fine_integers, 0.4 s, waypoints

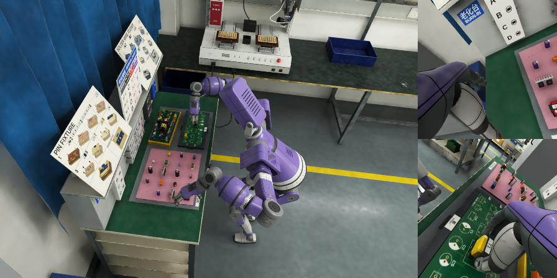R 452 -308 73, 0 0 -100, 4 100 0, 40, tips 15 18 124, 24 72 125, 6 75 126, -10 42 56. L 420 380 197, 0 0 -100, -97 -26 0, 96, tips 15 12 123, 21 -106 124, 4 -106 125, -13 -107 122. Base. Camera 339 1155 1480, 1 -68 -73, -100 -7 6
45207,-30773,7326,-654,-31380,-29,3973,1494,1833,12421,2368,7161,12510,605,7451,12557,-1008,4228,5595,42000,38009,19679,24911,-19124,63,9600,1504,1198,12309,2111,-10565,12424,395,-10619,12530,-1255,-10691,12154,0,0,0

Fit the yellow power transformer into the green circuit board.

45070,-30897,6741,41,-31765,-257,2493,1522,3026,12221,2357,6651,12405,600,6809,12406,-1006,4232,5587,41996,38012,19679,24911,-19125,64,9600,1503,1198,12309,2111,-10565,12424,395,-10618,12530,-1256,-10692,12154,3,0,0
